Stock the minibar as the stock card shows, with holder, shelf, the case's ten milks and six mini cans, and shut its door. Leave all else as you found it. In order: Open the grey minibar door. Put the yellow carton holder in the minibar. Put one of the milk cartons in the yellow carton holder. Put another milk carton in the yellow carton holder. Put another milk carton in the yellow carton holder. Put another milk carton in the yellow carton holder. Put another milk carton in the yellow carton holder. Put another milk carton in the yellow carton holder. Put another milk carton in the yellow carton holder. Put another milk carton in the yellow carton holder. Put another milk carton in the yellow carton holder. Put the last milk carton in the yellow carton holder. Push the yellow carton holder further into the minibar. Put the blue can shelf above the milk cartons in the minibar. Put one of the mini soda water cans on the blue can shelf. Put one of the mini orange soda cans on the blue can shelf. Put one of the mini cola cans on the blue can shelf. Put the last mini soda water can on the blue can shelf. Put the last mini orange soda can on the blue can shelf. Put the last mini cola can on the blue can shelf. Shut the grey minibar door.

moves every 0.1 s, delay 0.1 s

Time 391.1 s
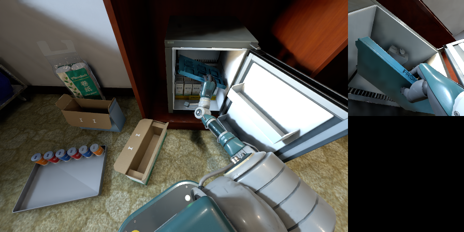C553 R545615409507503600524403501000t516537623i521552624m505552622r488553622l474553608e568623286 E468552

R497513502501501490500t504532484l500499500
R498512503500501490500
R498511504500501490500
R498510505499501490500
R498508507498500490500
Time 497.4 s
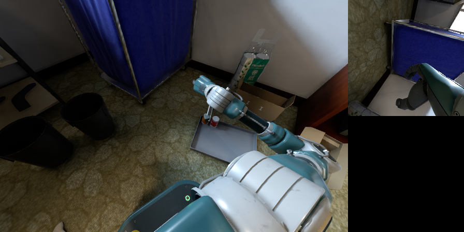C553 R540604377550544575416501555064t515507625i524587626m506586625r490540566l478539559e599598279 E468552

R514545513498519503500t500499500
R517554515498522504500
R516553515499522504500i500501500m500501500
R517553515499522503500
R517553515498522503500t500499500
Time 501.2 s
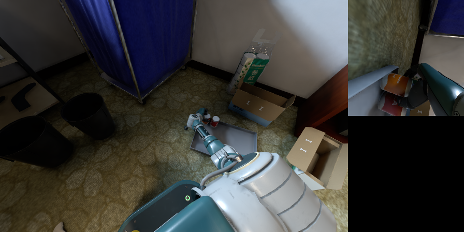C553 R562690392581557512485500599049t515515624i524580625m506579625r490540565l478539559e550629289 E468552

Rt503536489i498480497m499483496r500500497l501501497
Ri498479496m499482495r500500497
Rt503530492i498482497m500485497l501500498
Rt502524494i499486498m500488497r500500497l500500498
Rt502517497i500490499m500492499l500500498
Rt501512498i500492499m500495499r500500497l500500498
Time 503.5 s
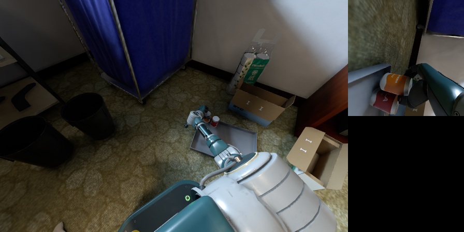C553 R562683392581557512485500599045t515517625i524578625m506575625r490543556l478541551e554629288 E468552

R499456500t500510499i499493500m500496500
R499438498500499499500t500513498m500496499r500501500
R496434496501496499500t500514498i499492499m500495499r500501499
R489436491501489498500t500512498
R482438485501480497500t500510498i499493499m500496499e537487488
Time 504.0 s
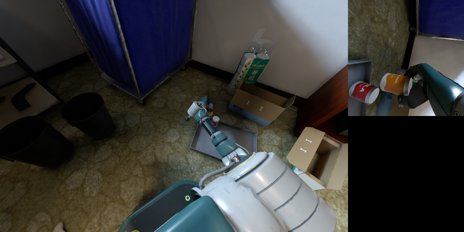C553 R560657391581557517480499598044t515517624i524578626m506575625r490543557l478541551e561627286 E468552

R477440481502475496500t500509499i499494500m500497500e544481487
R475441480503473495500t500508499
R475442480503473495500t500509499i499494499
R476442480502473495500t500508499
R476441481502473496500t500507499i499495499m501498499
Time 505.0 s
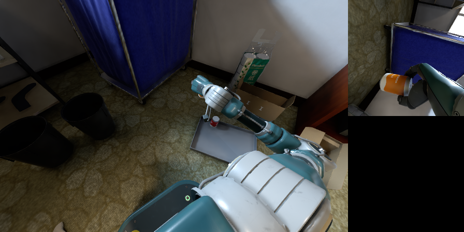C553 R537603377547544577414502552045t515517624i523578625m507575625r490542557l479541552e598599280 E468552

hold
Rt500512499i500493499 B500498499
B499494495
Rt500510499m500497499 B497488489
Rt500508499i499494500 B495482483
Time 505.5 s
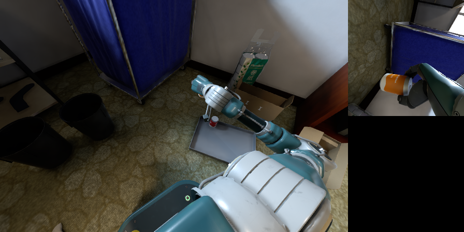C553 R537603377547544577414502552044t515517625i524578625m506574625r490543557l478541551e597598280 E468552

Rt500506499i499495500m501499500 B493476479
Rt500505500i499496500r500499501l500500501 B492470474
Rt500504499r500499502l501499502 B491465469
Rt500503500m500499500r500499503l501499503 B489460464
Ri499497499r500499503 B487455461
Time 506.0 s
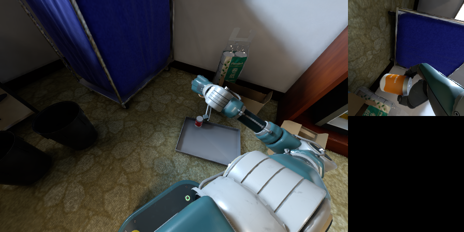C553 R537603377547544576414502552045t515517625i524578626m507575625r490542558l479541552e595598281 E468552

R500498499t500506499i499496499l500500502 B486451457
Rt500508499m499498499 B485448454
Rt500499500i501500500m499502500r500499505l500499504 B485446451
Rl500499504 B484444449
Rr500499505l500499504 B483442447
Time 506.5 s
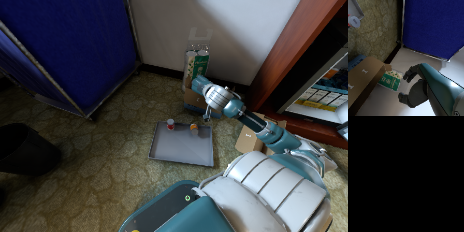C553 R537603377547544577414502552039t515521624i523575625m506574625r490541563l479540557e594598281 E468552

B482440446
B482439446
B482439446
B483441447
B483442448
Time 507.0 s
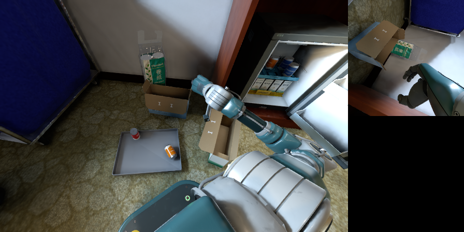C553 R537603377547544577414502552043t515518624i524576625m506576625r490540566l478539559e593598281 E468552

B484444450
B484446452
B485450455
B487453458
B489457462
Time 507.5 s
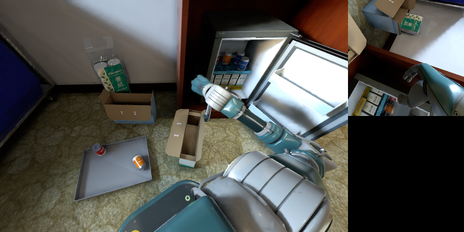C553 R537603377547544577414502552043t515518624i524576625m506576625r490540566l478539559e594598281 E468552

B490462466
B491467471
B492473476
B494478481
B496484485
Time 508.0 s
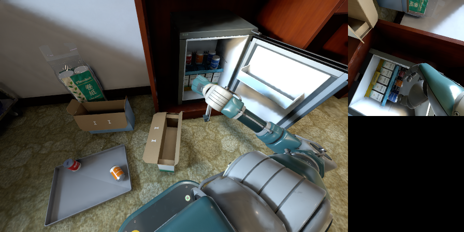C553 R537603377547544577414502552043t515518624i524576625m506576625r490540566l478539559e596598280 E468552

B498490491
hold
hold
hold
hold
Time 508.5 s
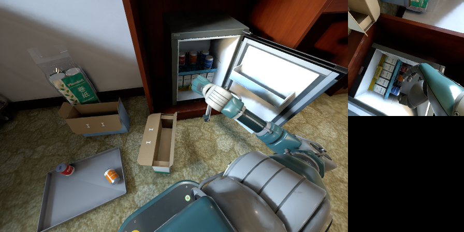C553 R537603377547544577414502552043t515518624i524576625m506576625r490540566l478539559e598598280 E468552

hold
hold
B498505505
B495514513
B491525522
B487535531
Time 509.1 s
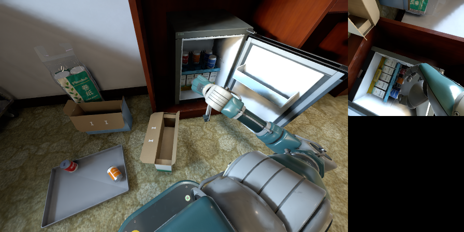C553 R537603377547544577414502552043t515518624i524576625m506576625r490540566l478539559e599598280 E468552

B483544539
B481550545
B478555549
B476559553
B475561556
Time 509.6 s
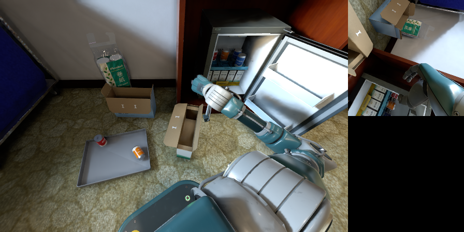C553 R537603377547544577414502552043t515518624i524576625m506576625r490540566l478539559e601598281 E468552

B475562556
B476561555
B477558553
B479553549
B481547543
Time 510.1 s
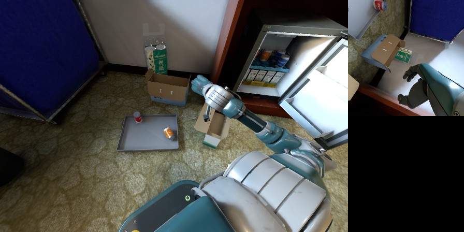C553 R537603377547544576414502552043t515518624i524576625m506576625r490540566l478539559e601598281 E468552

B484540536
B488532529
B492522520
B496512511
hold
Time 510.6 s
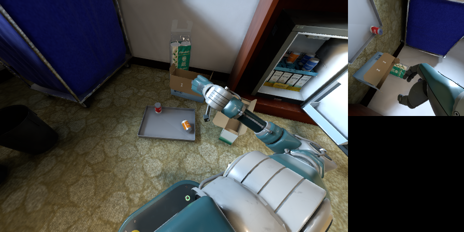C552 R537603377547544577414502552043t515518624i524576625m506576625r490540566l478539559e599598281 E468552

hold
hold
hold
hold
hold
R500502500500501501500
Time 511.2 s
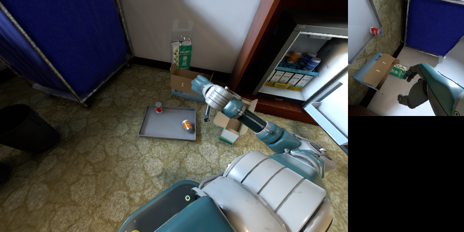C553 R537603377547544577414502552043t515518624i524576625m506576625r490540566l478539559e598598280 E468552

R502505500499503503500e499502499
R503509501497505506500e499502500
R503513501496507508500e497504500
R504517502496510510500e496506499
R505521502495512512500e495507500
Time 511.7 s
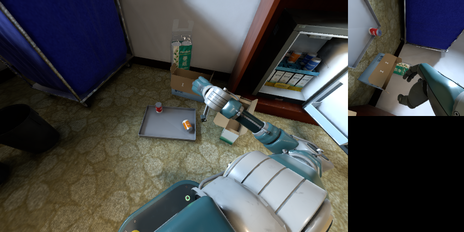C553 R538609378549552570420496559043t515518624i524576625m506576625r490540566l478539559e597600280 E468552

R505525502495514514500e494509500
R505528501495516516500e494510499
R504530500495517518500e493510499
R503533500495519519500e491511500
R502534500496521519500e490511501
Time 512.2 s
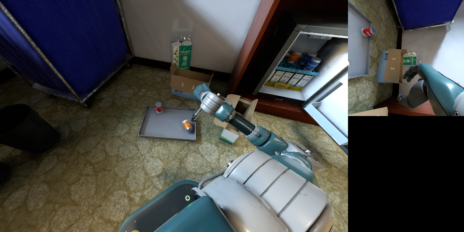C553 R541625378548572550444481581043t515518624i524576625m506576625r490540566l478539559e594604280 E468552

R501535499497522519500e489512502
R500536498498523520500e488512502
R498536498499525520500e488512502
R496535498501525520500e486512503
R495534497503525519500e486512503
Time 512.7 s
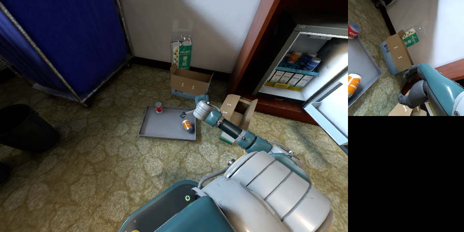C553 R540645376534590529492472596043t515518624i524576625m506576625r490540566l478539559e588611281 E468552

R494532497504525518500e486512503
R493530497506525517500e485511504
R493528497507524516500e485511504
R492525497509522515500e485510504
R492522497510521514500e485509504
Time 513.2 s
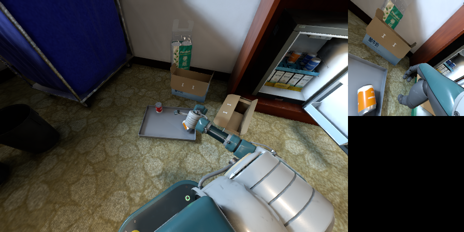C553 R536663375516595527545468584043t515518624i524576625m506576625r490540566l478539559e580617283 E468552

R491519498511520513500e485509504
R492516498512518512500e485508505
R492513498512516511500e487507504
R492510498512514509500e487506504
R492508498511513508500e488505504
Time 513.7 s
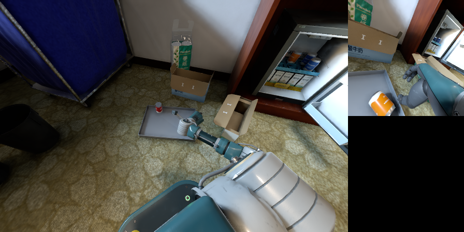C553 R532672375507589544576467556043t515518624i524576625m506576625r490540566l478539559e572622285 E468552

R493506498511511508500e489504504
R494504499510509507500e491504503
R495503499508507505500e492503502
R495502499507505504500e494502502
R496501499505504503500e496501501
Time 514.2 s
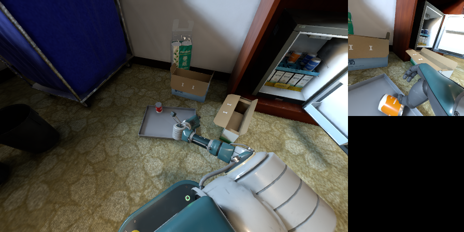C553 R528675374506581559588468535043t515518624i524576625m506576625r490540566l478539559e566624287 E468552

R498500499503502502500e497501500
R499500499502501501500
hold
hold
hold
R500506500t500497500i500502500m500502500
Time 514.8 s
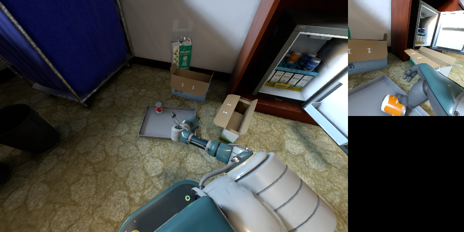C553 R527675374505578563590469531043t515518624i524576625m506576625r490540566l478539559e565625287 E468552

R499513501
R498515501t500495500i500505500m500505500
R498514500t500498500i500502500m500502500
R498515500t500495500i500505500m500505500
R498515501t500498500i500502500m500502500
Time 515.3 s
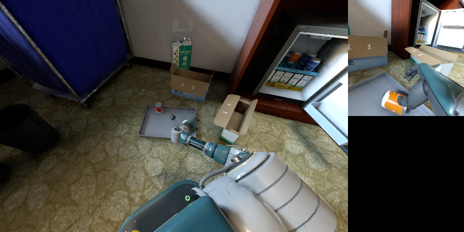C553 R527681375505578562590469531051t515514625i524580625m506580625r490540566l478539559e562626287 E468552

R499515501t500494500i500506500m500506500
R499514500e493502502
R499512499e495501502
R499510500
R499510500
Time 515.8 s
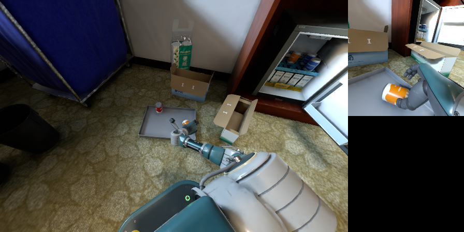C553 R526690375505578563590469531063t515508625i524586625m506586625r490540566l478539559e558628287 E468552

R500510500
R500512499
R500514500
R500516500
R500514500
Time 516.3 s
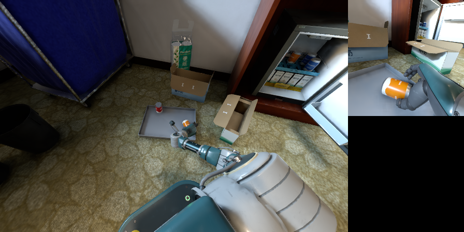C553 R526696375505578562590469531063t515508625i524586625m506586625r490540566l478539559e554629287 E468552

R500508500
hold
hold
Rt500503500i500496500m500497500
Rt500509500i500494500m500492500
Rt500510500i500494500m500490500
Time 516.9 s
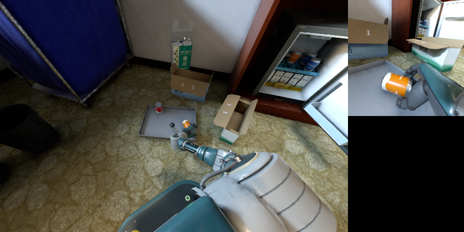C553 R526701375505578562590469531063t515508625i524585625m506586625r490540566l478539559e551630287 E468552

Rt500504500i500494500m500495500
Rt500503500i500495500m500496500
Rt500505499i499497500m500497499
Rt502522496i499491499m500490497r500500498l501500498
Rt503536490i498484497m500484495r500500497
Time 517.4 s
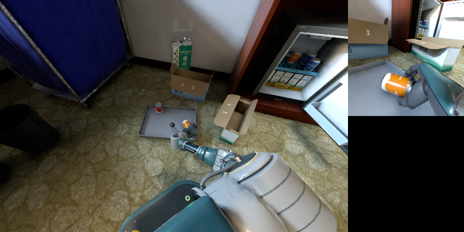C553 R526701375505578562590469531049t515514625i524579625m506578625r490540566l478539559e551630287 E468552

Rt503539488i498481497m500481494l501501497
Ri498480496m500480494r500500497
Rt503534490i499481497m499481495r500500497l501500498
Rt502530492i499484497m499484496l500500498
Rt502524494i499487498m500487497r500500497l500500498
Rt501518497i499490499m500490498l500500498
Rt501513498i499493499m500492498r499500497l500501498
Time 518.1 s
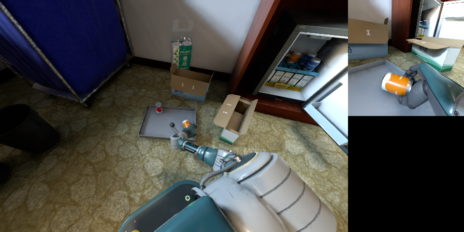C553 R526701375505578562590469531046t515517624i524578625m506577625r491540560l479540554e551630287 E468552

Rt501510499i499495500m500494499l500501498
Rt501509499i500496500m500495499r500501498l500501498
Rt501512499i500495500m500494499
Rt501518497i499491499m500491498r500502499l500501499
R500498500499499500500t501525495i499488498m500488497
R502495503494495497500t501524495
R504491507488491494500r499501499
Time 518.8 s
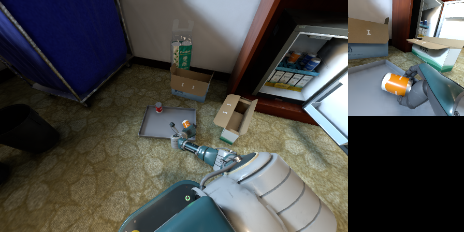C553 R526700375505579561589469533046t515516625i524578625m506577626r490542557l478542551e551630287 E468552

R504489509485489493500t502522496
R503489509485488493500t502521496i499490499m500489497r500501499
R502490509486488492500e513487515
R501491510486489491500t502520497i499491499m500490498
R500491510486489490500
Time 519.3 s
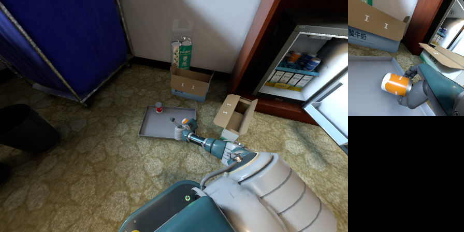C553 R528696379506592539575470559046t515516625i524578625m507577626r490543556l478542551e560625292 E468552

R499491510487488490500t502519497
R498492510487488490500t501518497
R497493511487489489500t501517497i499492499m499492498
R495493511488489488500t501516498i499493499
R494494510489489488500t501515498
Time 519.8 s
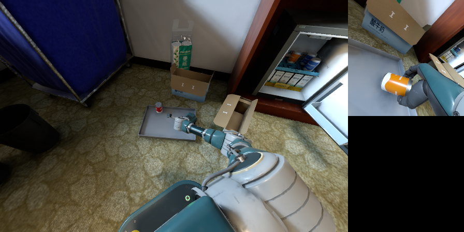C553 R527692384519597517555475580047t515516625i524578625m506577626r490543556l478542551e559619300 E468552

R493495509490488488500
R493495508490488487500t501517497
R492496508491489486500t501518497i499492499m500491498
R491497508491489486500t501519497
R490497507492488486500i499491499
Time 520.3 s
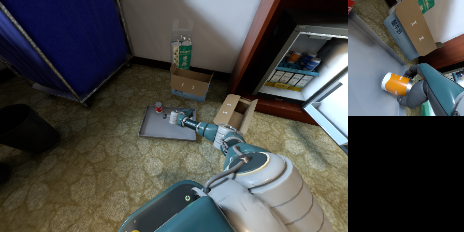C553 R524690388540592505531482593047t515516625i524578625m506577626r490543556l478542551e552617307 E468552

R490498505492488485500
R489500504493489485500
R488501504494489485500
R489502503495488485500
R489502502495488484500
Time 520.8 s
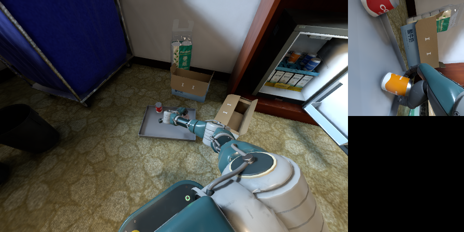C553 R519689391563577503506491599046t515516625i523578625m506577626r490543556l478542551e541616312 E468552

R489503500495489484500
R489503499496489485500
R492498499498491488500
R495492499499495492500
R498491499500498496500
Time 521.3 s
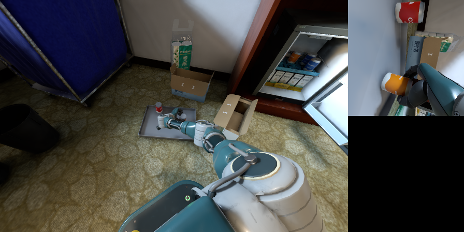C553 R515689392580559512486499599046t515516625i524578625m506577626r490543556l478542551e531616312 E468552

R500495500500499499500t500518497i500491499m500491497
R500499500
hold
R499494500e503497504
R500470500t500519497e519490509
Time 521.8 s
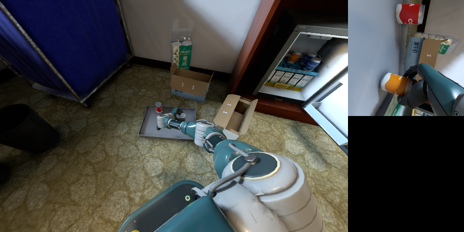C553 R514688391581557513484500599046t515516625i524578625m506577625r490543556l478542551e532615313 E468552

R500445499e533484511
R499433497500496499500e539481511
R497433494501491498500e540480509
R495434489502482497500e546476506
R493434483502473496500e552471502
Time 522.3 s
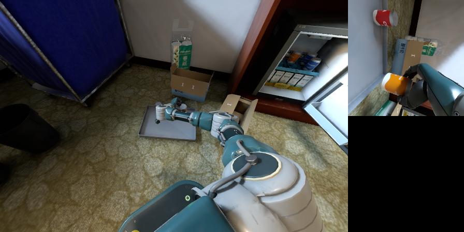C553 R513658390580556522474499597046t515516625i524578625m506577625r490543556l478542551e548607317 E468552

R492435478502468496500e553466499
R492436478503467496500e551461497
R492436479503468495500e548457495
R492436480503468495500e545452492
R493435480503467496500
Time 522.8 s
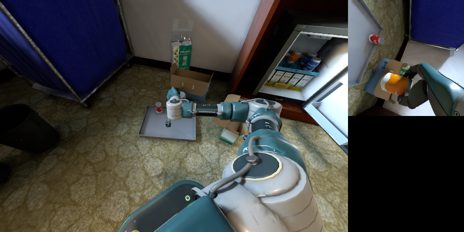C553 R507623381557548566425499566046t515516625i524578625m506577625r490543556l478542551e576588317 E468552

R494439482503469496500
R496461488502481498500
R498486495500493499500
hold
R499498500
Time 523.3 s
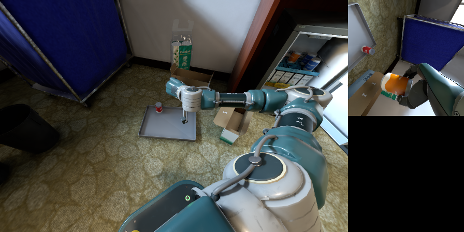C553 R504604376532544584406502535046t515516625i524578625m506577625r490543556l478542551e591569311 E468552

B500499499
B502495495
B505488486
B508479476
Rt501517497m500491498 B511471466
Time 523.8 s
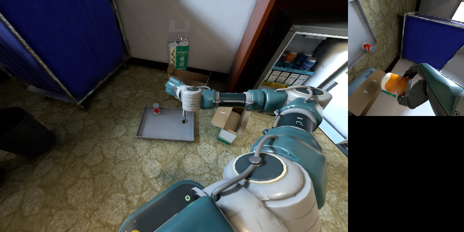C553 R504603376532544584406502535046t515516625i524578625m506577625r490543556l478542551e590569311 E468552

B514463458
B516457450
Rt500519497 B518451444
B519447439
B520444435
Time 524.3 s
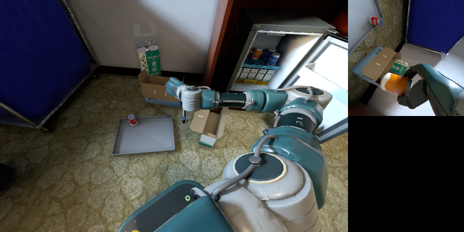C553 R504604376532544584406502535046t515516625i524578625m506577625r490543556l478542551e587569310 E468552

B520441432
B520440431
B520441432
Rt501517497 B520443434
B519446437
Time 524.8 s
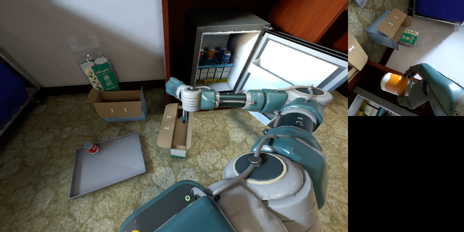C553 R504604376532544584406502535046t515516625i524578625m506577626r490543556l478542551e587569310 E468552

B518450442
Rt501519497 B516455448
B514461456
B512469464
B509477473
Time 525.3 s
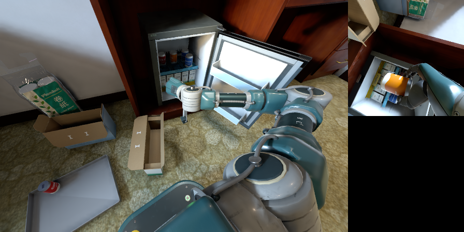C553 R504604376532544584406502535046t515516625i524578625m506577625r490543556l478542551e588569310 E468552

B506485482
B503493492
hold
hold
B500500500
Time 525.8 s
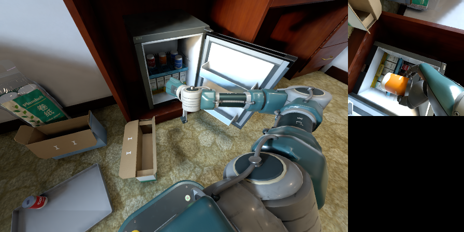C553 R504603376532544584406502535046t515516625i524578625m506577625r490543556l478542551e591569311 E468552

Re502506497
Re502513495
Re501515495
Re500515495
R499498499e499518494
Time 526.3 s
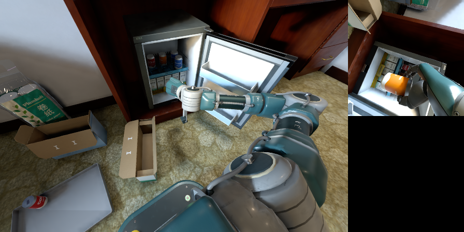C553 R504604376532544584406502535046t515516625i524578625m506577625r490543556l478542551e591573309 E468552

Re499522492
Re498525491
Re496527490
R499498500e494530489
R499498500501500500500e492533488
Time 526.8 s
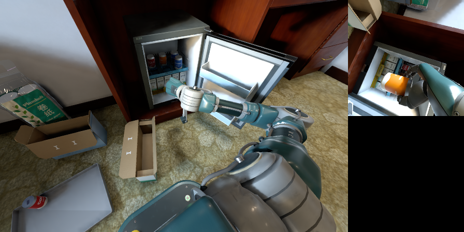C553 R504604376532544584406502535046t515516625i524578625m506577625r490543556l478542551e590586305 E468552

Re489535486
Re486536484
Re488527488
hold
hold
